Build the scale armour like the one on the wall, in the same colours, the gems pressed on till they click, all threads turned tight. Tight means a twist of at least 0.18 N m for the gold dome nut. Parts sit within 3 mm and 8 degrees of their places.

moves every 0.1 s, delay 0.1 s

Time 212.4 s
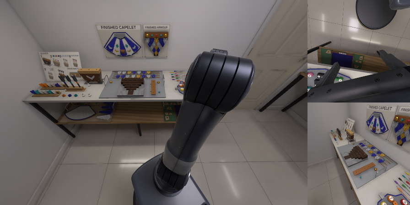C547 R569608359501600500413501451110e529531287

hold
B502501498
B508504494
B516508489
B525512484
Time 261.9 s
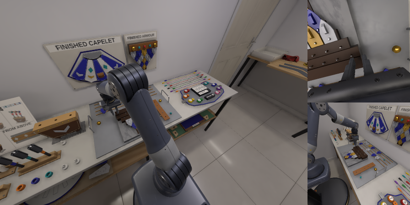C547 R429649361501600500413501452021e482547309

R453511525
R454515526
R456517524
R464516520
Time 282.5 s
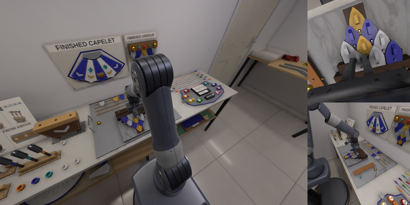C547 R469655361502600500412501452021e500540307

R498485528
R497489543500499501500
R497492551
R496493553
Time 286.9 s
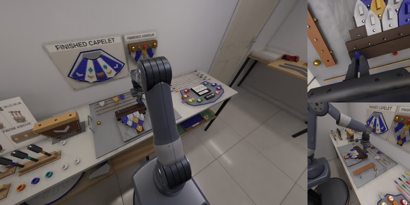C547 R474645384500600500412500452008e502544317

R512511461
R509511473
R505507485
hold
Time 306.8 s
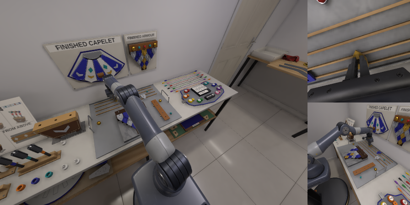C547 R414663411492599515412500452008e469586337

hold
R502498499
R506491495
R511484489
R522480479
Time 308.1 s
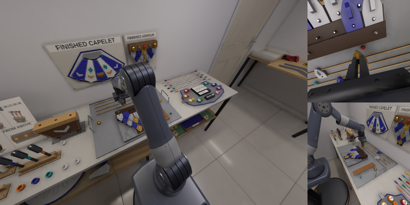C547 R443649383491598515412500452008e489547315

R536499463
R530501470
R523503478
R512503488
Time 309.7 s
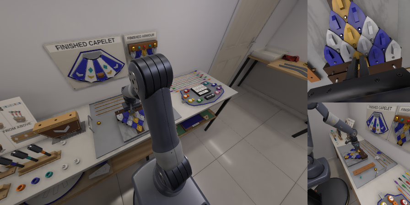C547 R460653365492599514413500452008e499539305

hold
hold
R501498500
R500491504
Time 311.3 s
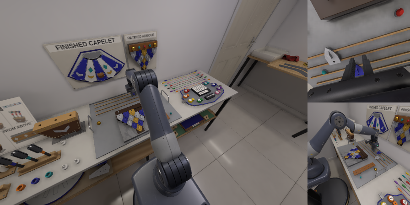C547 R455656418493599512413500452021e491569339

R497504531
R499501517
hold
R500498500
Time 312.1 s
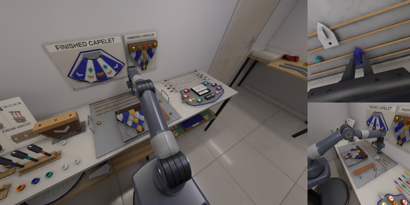C547 R453659433493599512412500452021e489586348

R500510499
R500508499
R500505499
R501502499
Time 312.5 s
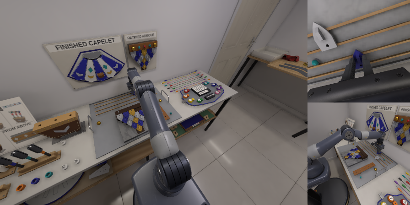C547 R453663432493599512412500452021e489587349

hold
hold
R500499500500500500486
hold
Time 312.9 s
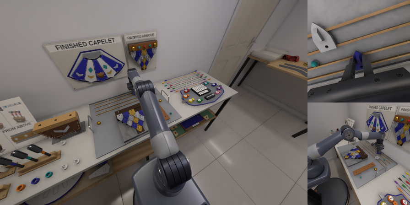C547 R453663432493599512412500452021e489587349

hold
hold
R501498498
R503491493500500500497
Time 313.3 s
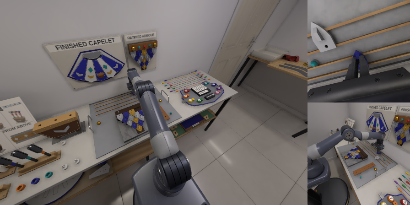C547 R453663433493599512412500452008e489588349

R504484485
R508481471
R512482458
R514482452
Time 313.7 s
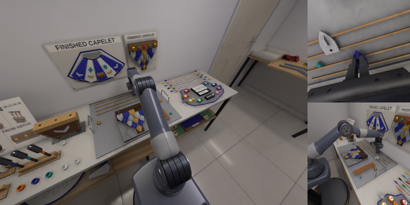C547 R455658426493599512412500452007e490576344

R514483451
R514484451
R514485451
R514489450
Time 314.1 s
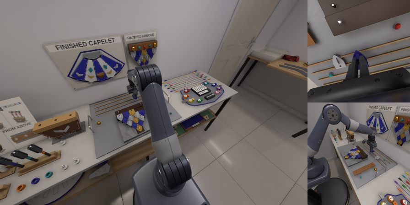C547 R461651405493599513413500451007e495555329

R514492449
R514496449
R514499451
R512502460
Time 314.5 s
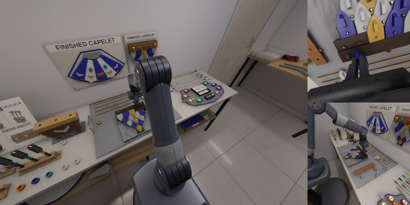C547 R467648383493599513413500451007e501542313

R508503471
R504503485
R502501495
hold
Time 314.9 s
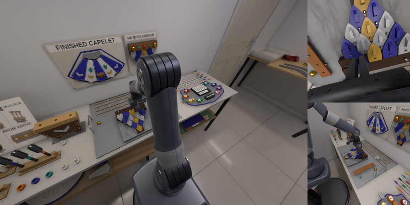C547 R471649371493599512413500451007e504538305

hold
R500502501
R500505501
R500507501501500501500
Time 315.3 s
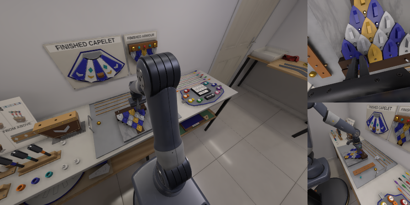C547 R471650370493599512413500451007e503538305

R500507500
R501506499
R500505499
R500504500
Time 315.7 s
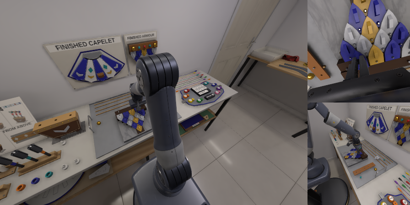C547 R471653371492599513413500451007e503539307

R501502500500500500514
hold
hold
hold
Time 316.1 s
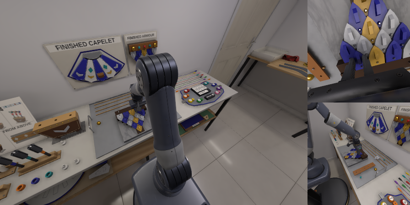C547 R471654371492599513413500451021e502539308

R500498500
R501491503
R502484510499500500500
R504484525498500499500
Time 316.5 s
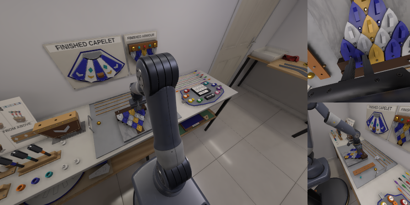C547 R471652371492599513413500451021e503539307

R506490540497500498500
R507496549496500498500
R508501550496500498500
R508509549497500498500
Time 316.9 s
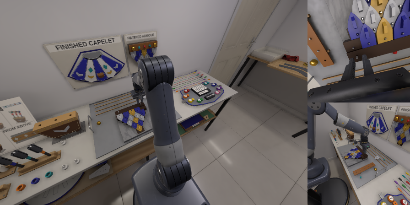C547 R473648390495600507413499452021e502544316

R507516548497500498500
R507519548497500498500
R507519546497500498500
R506515537
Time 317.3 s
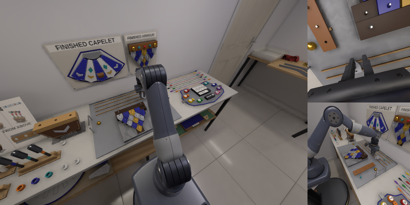C547 R475654409498600502413499452021e500559335

R505511527499500499500
R502504514
hold
hold
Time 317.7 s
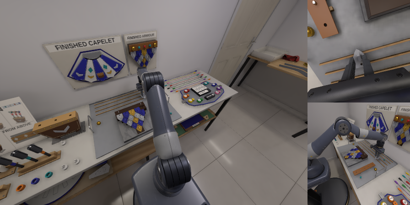C547 R477659421500600499412500452021e499573345

hold
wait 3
R500499498
hold
hold
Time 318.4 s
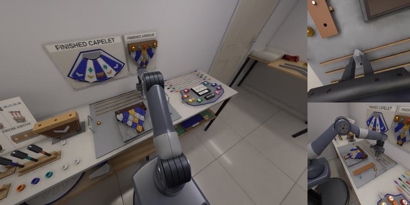C547 R477659421500600500412500452021e499572345

hold
R501505499
R501510499
R501511500
R501508500
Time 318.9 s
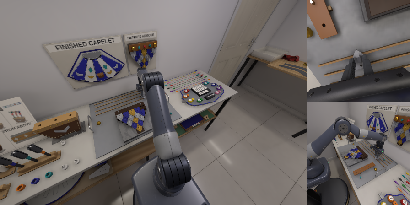C547 R477661421500600500412500452021e499573345

R501505499
R501502499
hold
R500500499500500500485
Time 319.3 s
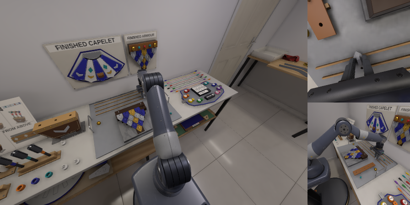C547 R477664421500600500412500452021e499574346

hold
hold
hold
hold
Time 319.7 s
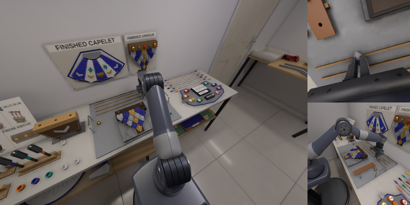C547 R477664421500600500412500452008e499574346

hold
R501498499
R501491496
R501483489
R502477476
R503475465
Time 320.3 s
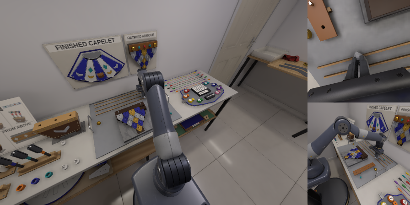C547 R477661419500600500412500452008e499571344

R503475459
R503476458
R503479456
R504483455
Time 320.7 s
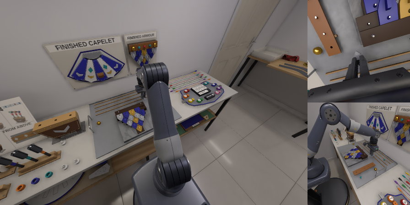C547 R479650402500600500412500452008e502554330

R504491454
R504498454
R503506462
R502510473
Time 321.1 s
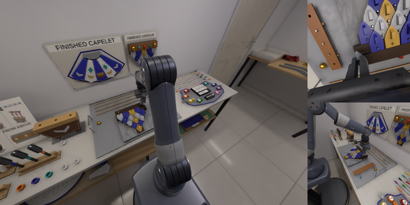C547 R480646383500600500413500452008e504543316

R501508486
hold
hold
hold
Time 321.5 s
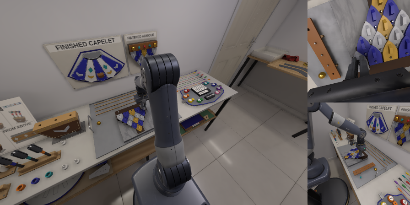C547 R481649375500600500413500452008e505541312

hold
R501499500
hold
R501499501
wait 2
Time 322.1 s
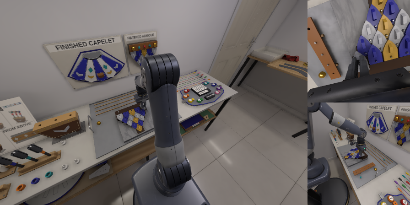C547 R481649376500600500413500452008e505541312

hold
R501502499
R501505498
R500507499499500500500
R500507500
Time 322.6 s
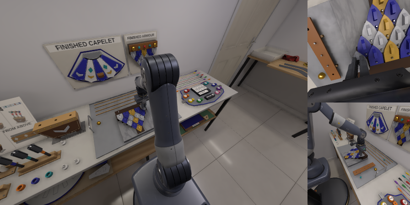C547 R481651375500600499413500452008e505541313

R501506500
R501505499
R500503499
R500502499500500500513
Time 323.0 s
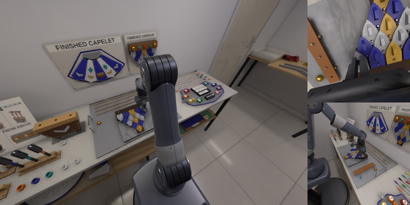C547 R481654376500600499413499452008e504542315

hold
hold
R501499500
R501498500
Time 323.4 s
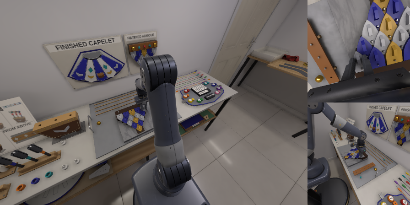C547 R481654375500600499413499452021e504543315

R503490500
R507484500501500500533
R521486502
R536494504
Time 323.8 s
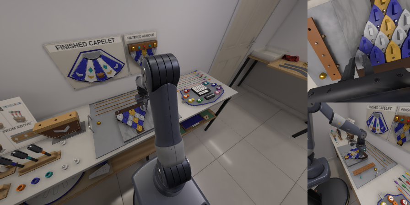C547 R483650376500600500413500451027e505541313

R544506505
R546515505
R545520505
R543521505
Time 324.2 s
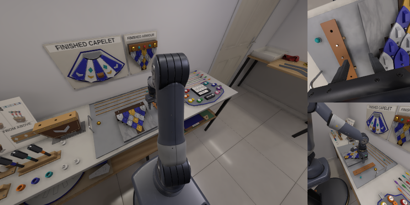C547 R500652378500600499413499451054e512541314

R534517504
R525512503
R513506501
R504501500501501500500
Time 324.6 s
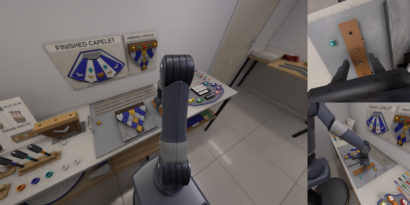C547 R515660380500600499413499451054e518544320

hold
hold
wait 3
R499500499
hold
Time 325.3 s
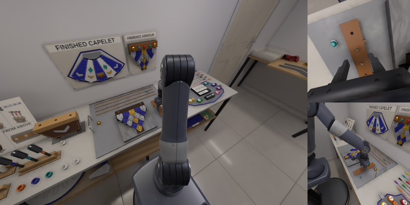C547 R516660380500600500412500452054e519544320

hold
hold
R500505499501499499500
R499510498
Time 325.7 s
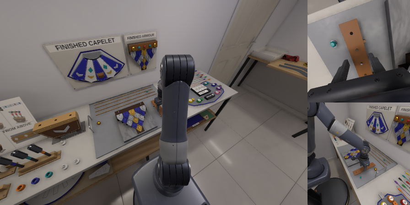C547 R515660380500600500412500452054e518544320

R499511498
R500509499
R500506500
R500503500500500500483
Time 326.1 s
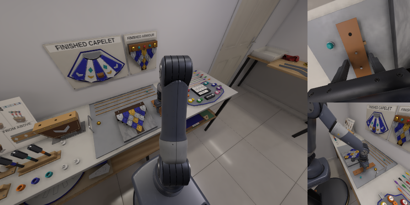C547 R515665380501600501413501451054e518545322

hold
hold
hold
R500498499
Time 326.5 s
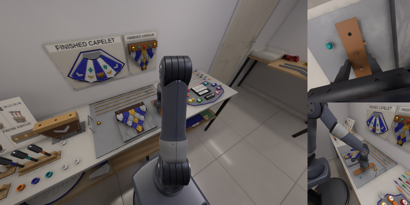C547 R515666380501600501413501451045e518546322

R499489499501499500500
R495480500501496500490
R486475500500489500500
R477473500499482500500
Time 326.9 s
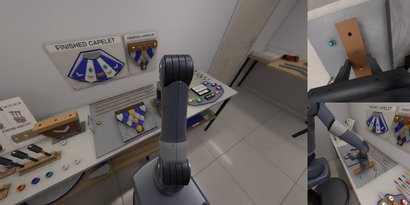C547 R513660380501600502415501447045e517544320

R473474500499478500500
R471476500500477500500
R471482500500477500500
R472487500500477500500
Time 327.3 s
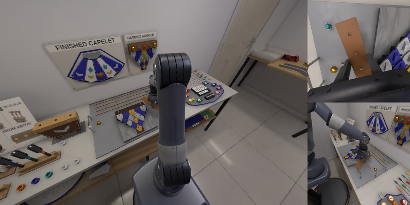C547 R501649380501600501437501422045e513540314

R472494500500477500500
R472498500500477501500
R472500500499477501500
R471499500500477500500
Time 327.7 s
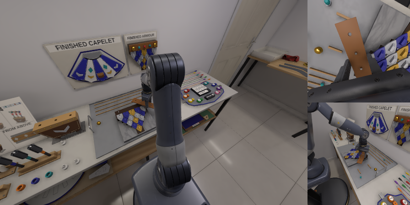C547 R489647380501600501468501405045e509541313

R472499500500478500500
R472500500500478501500
R472500500500477501500
R472500500500477501500
